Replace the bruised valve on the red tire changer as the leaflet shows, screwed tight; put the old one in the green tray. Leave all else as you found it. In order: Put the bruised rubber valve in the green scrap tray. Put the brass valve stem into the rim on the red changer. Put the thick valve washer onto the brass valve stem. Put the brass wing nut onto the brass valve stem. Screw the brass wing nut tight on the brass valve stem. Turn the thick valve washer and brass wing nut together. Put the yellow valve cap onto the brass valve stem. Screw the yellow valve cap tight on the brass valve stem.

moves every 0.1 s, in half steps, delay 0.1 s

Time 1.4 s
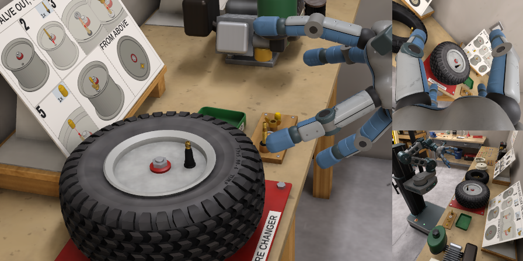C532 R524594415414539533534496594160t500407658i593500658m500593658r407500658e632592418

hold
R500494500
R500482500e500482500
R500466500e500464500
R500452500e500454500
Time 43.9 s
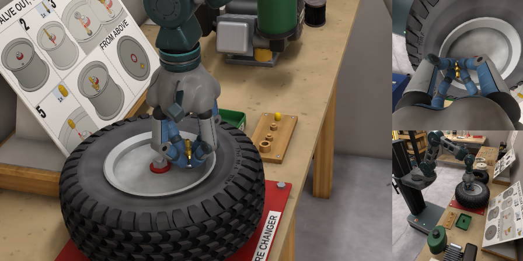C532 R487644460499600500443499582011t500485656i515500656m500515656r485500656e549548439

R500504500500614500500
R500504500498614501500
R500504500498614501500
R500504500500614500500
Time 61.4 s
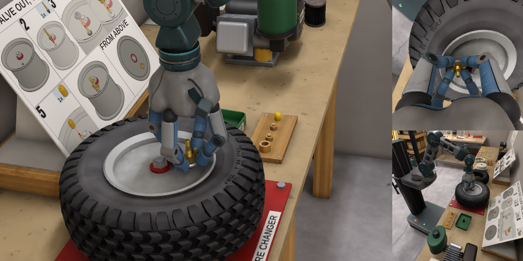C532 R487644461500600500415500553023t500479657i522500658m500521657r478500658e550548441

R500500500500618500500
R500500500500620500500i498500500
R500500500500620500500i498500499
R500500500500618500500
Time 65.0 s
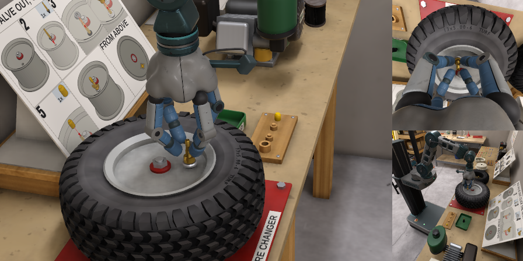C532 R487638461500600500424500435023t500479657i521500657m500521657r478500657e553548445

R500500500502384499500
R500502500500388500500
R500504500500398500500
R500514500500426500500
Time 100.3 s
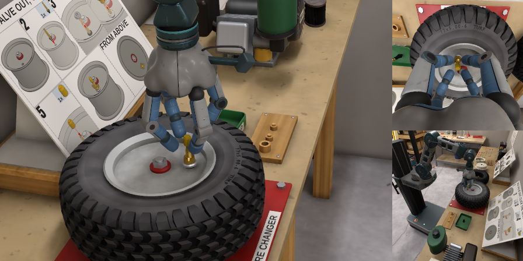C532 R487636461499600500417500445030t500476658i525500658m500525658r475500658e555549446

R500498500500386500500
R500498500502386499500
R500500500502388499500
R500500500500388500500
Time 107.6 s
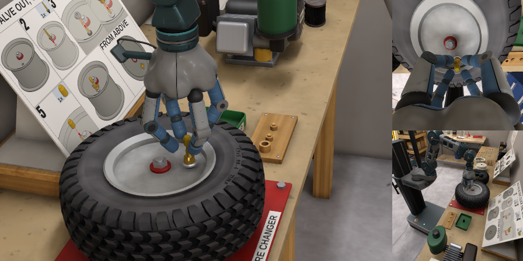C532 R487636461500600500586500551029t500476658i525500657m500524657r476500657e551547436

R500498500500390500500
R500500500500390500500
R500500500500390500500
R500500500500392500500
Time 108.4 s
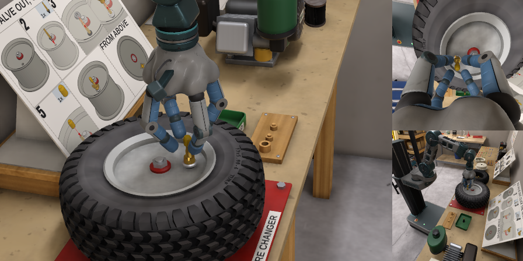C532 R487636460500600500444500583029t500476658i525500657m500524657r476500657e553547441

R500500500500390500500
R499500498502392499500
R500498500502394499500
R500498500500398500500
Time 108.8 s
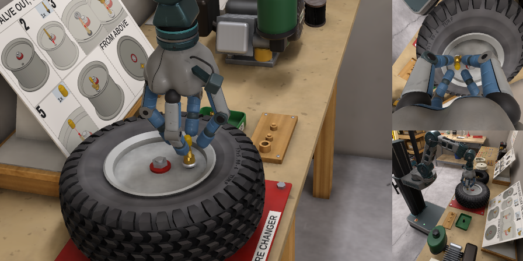C532 R487636461499600500401499517029t500476658i525500657m500524657r476500657e554548443

R500500500499422498500
R500500500500448500500
R499500498500474500500
R502500499500492500500
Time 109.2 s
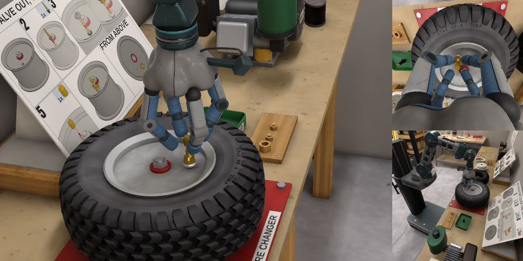C532 R487636460500600500409500459029t500476658i525500657m500524657r476500657e554548445

R501500502
hold
Rt500506500i495500500m500496500r504500501
hold
Rt500506500i495500500m500496500r504500500
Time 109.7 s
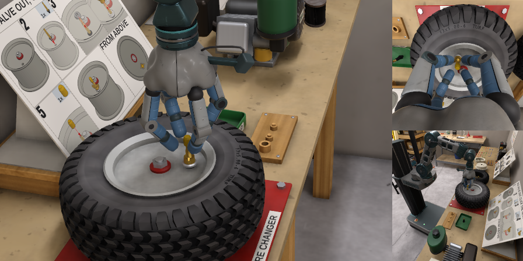C532 R487636461500600500410500456027t500477658i524500657m500524657r477500657e554548445

Rt500506500i495500500m500495500r506500500
Rt500506500i495500500r506500500
Rt500506500i495500500m500495500r505500500
Rt500501499i495500500m500495500r506500500
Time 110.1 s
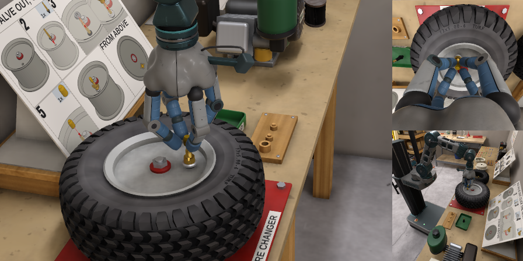C532 R487636461500600500410500456014t500485658i518500657m500518657r483500658e554548445

Ri495500500m500495500r506500500
Rt500502499i499500500m500499500r501500500
Rt500512495i486500492m500487493r513500492
Rt500521489i473500482m500475483r526500482
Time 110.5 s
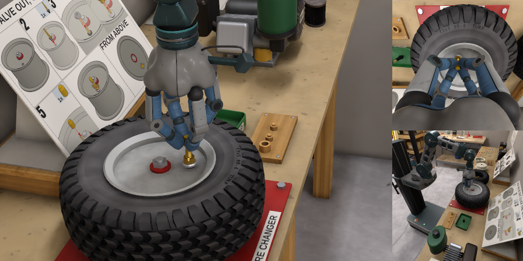C532 R487635461500600500410500456010t500485658i515500659m500515658r486500659e554548445

Rt500525483i465500473m500466474r535500473
R500500500500502500500t500524484i466500474m500467475
R500500500500518500500i467500475r533500475
R500500500500538500500t500523485
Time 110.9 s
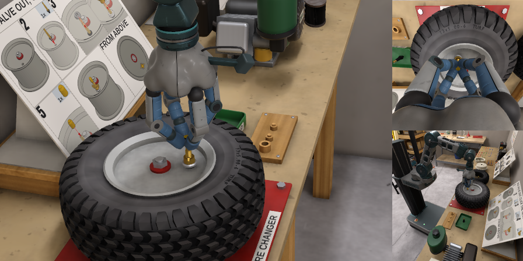C532 R487636461500600500410500456005t500489657i513500657m500513657r488500657e554548445

R499504498500566500500
R499506498500590500500e498500499
R498508501500604500500
R498510501500608500500
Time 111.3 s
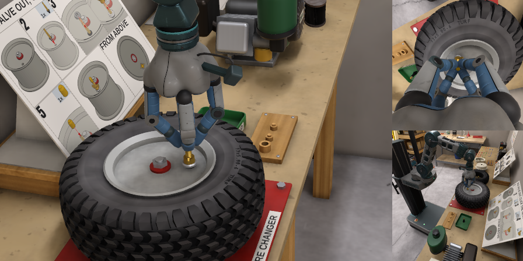C532 R487636460500600500400500500005t500489657i513500657m500513656r488500657e554548444

R500510500500610500500
R500508500500610500500
R498510501498610501500
R498510501498610501500
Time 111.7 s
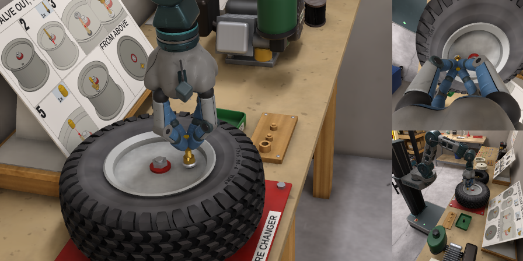C532 R487636460500600501431499573005t500489657i513500657m500513656r488500657e553547442

R498508501500610500500
R498508501500610500500
R501510502500612500500
R501510502500612500500
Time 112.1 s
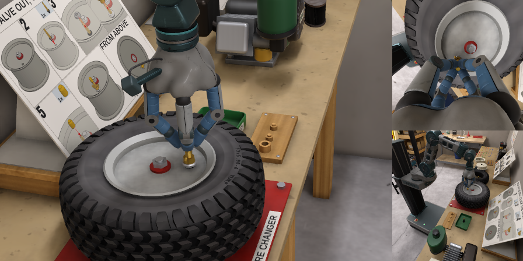C532 R487636460500600500505500600005t500489657i513500657m500513656r488500657e552547439

R501510502500610500500
R501510502500610500500
R501510502499610498500
R501510502499604498500
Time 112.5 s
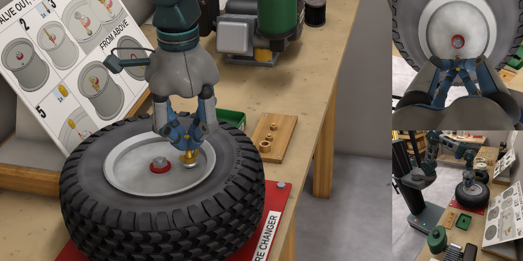C532 R487636460499600500576500565005t500489657i513500657m500513656r488500657e551547436

R501510502500580500500
R501508502500554500500
R501508502499528498500
hold
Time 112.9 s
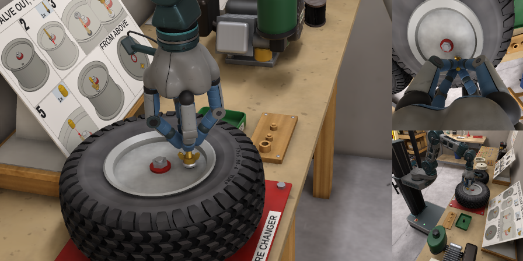C532 R487636460499600500599501511005t500489657i513500657m500513656r488500657e550547434

hold
R501508502500500500500t500517490i474500483m500475483r526500482
R501506502t500506497i491500495m500491495r509500495
R501504502t500499500i501500500m500501500r499500500
R501502502t500497500i503500500m500503500r497500500
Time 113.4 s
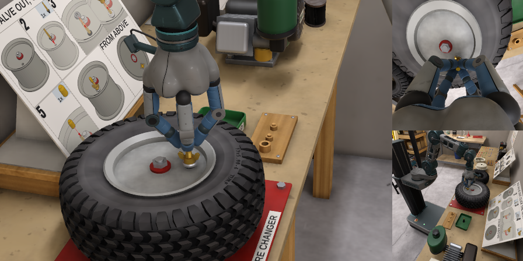C532 R487636460499600500600501507006t500488657i513500657m500514656r488500657e550547433

Rt500495500i505500500m500505500r496500500
R500500500t500482500i518500500m500518500r483500500
R502492499t500478500i519500500m500520500r477500499
R502484499t500485500i514500500m500514500r484500500
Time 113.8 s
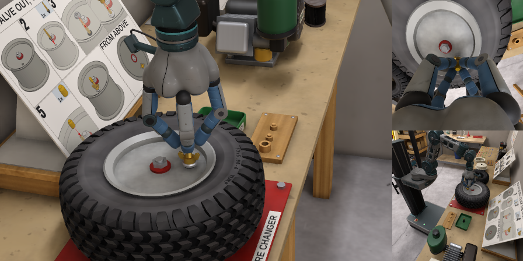C532 R487636461500600500600500507022t500480657i520500657m500521657r481500657e550547434

R507474496502500501500r493500500
R514466492504500505500
R528458482505500511500e562476477
R545452475509500516500e588472466
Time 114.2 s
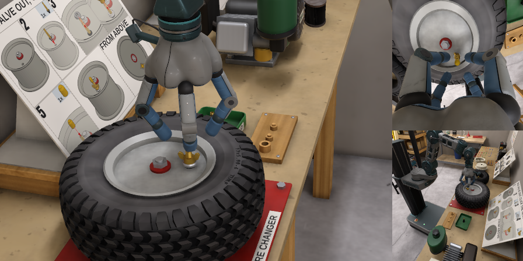C532 R489631460498600501600502507050t500465657i534500657m500535657r465500657e554545431

R560454467513500524500
R568460459515500525500
R566468461515500523500
R556476470512500520500
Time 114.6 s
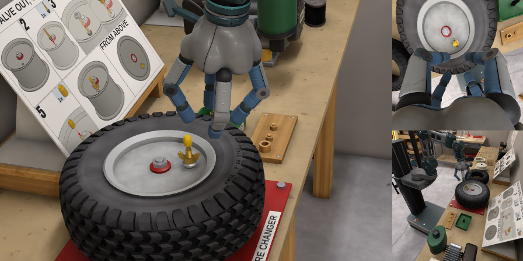C532 R500621453481598510598518508050t500465657i534500657m500535657r465500657e577540421

R538484479508500512500
R524490487506500507500
R511496493
R504498499500500500500
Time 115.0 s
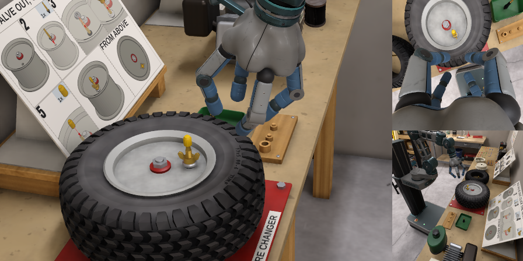C532 R508617448470594517595528510050t500465657i534500657m500535657r465500657e595544413

hold
hold
hold
hold
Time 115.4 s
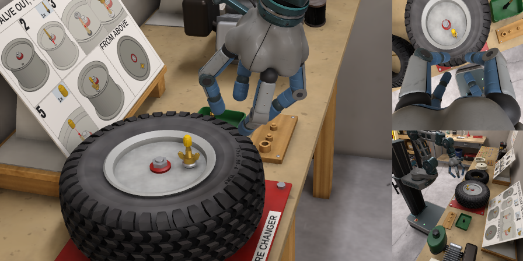C532 R509617448470594517595529510050t500465657i534500657m500535657r465500657e595544413

hold
hold
hold
hold
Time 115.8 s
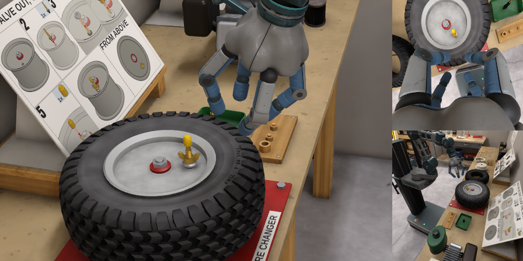C532 R509617448470594517595528510050t500465657i534500657m500535657r465500657e595544413

hold
hold
hold
hold
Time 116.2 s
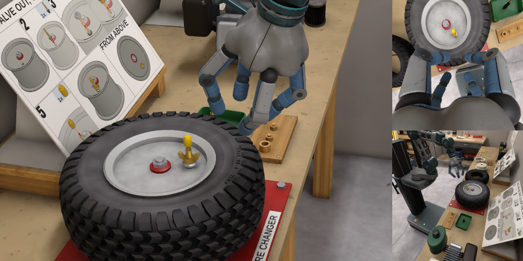C532 R509617448470594517595528510050t500465657i534500657m500535657r465500657e595544413

done
